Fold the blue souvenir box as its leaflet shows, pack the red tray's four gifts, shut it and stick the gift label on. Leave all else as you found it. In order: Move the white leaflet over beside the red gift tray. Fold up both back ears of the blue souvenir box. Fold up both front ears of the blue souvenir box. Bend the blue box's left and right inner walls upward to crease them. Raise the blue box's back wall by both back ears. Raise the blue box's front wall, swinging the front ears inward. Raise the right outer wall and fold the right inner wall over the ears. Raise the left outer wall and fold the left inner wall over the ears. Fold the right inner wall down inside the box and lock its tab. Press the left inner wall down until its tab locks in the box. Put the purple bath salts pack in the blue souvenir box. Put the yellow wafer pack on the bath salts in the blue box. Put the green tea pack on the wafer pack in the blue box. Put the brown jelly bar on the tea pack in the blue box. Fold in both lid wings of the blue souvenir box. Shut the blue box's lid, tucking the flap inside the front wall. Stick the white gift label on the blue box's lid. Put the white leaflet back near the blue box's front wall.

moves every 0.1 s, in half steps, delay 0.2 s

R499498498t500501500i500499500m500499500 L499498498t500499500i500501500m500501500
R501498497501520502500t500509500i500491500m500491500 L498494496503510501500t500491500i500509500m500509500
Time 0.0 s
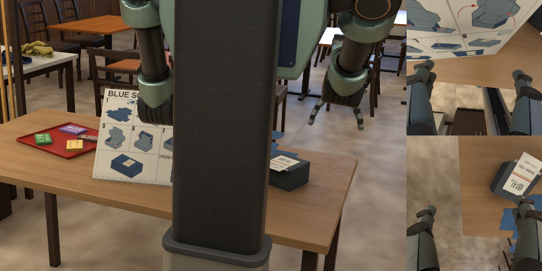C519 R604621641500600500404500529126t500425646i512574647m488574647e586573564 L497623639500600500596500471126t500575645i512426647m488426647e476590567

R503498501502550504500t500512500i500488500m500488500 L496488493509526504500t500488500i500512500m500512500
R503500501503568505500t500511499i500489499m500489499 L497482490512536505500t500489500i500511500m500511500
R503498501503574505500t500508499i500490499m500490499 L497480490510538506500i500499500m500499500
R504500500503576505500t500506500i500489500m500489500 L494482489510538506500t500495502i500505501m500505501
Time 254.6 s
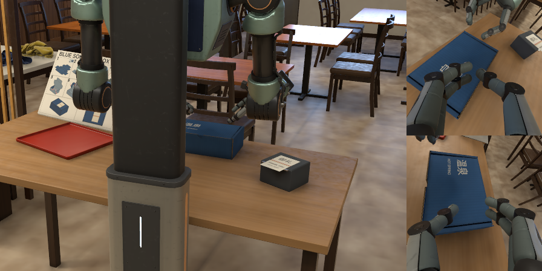C519 R537641717442564551540467586040t500469646i512526647m488526647e548602611 L490636717581558508519487403010t500514645i512487646m488487646e421603636

R590492439531504477500t500503500i500498500m500498500 L507488557508502507500
R590498439532504479500t500507498i500495499m500495499 L509490556509502504500
R590500439532504479500t500516495i500489497m500489497 L508492559509502504500
R591504441531506477500t500503500i500498500m500498500 L506492560510502506500
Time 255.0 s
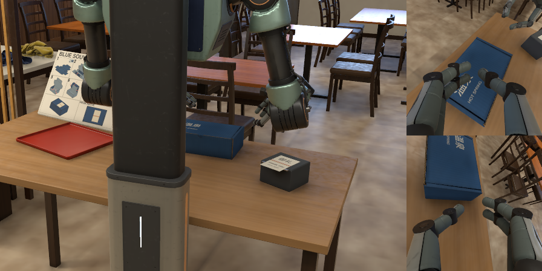C519 R558639704455559568533441573029t500475645i512521646m488522646e564598588 L492633730579560510517494402011t500515646i512486647m488486647e425601648

R591506441531506477500t500495502i500505501m500504501 L506492560510502506500
R582506446530504480500i500508502m500507502 L507494553509502504500
R573504450526504482500 L506496546506502503500
R568504453524504481500 L505496545506502503500
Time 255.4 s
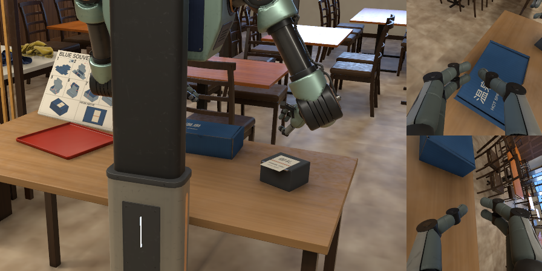C519 R577640692466548581524421557026t500477645i512521646m488521646e578587571 L494632743577563512515501401011t500515646i512486647m488486647e428597659

R565504457524504481500 L504494543506502503500
R562504459523504483500 L503494541506502503500
R545500470517504489500 L501496529506500503500
hold
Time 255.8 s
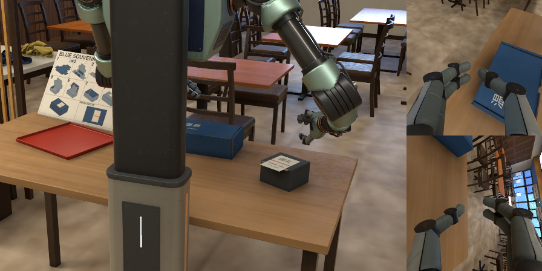C519 R594642681475537590514410541030t500476645i512523646m488522646e584580565 L496631754576564514513506401011t500515646i512486647m488486647e431593668

R499496498504500498500
R496496500
hold
hold
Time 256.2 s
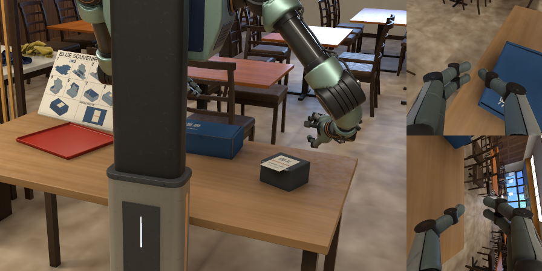C519 R595641681476535591513409539030t500476645i512523646m488523646e584579564 L496631755575564515513507401011t500515646i512486647m488486647e431592669

hold
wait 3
B499502499
B496508491
R495496498 B492519479
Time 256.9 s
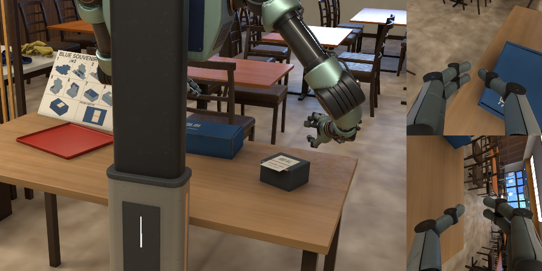C519 R595641681476535591513409539030t500476645i512523646m488523646e584580564 L496632755575564515513507401011t500515646i512486647m488486647e431592669

B487531466
B482542455
R489492497 L487496498 B478549447
B477554442
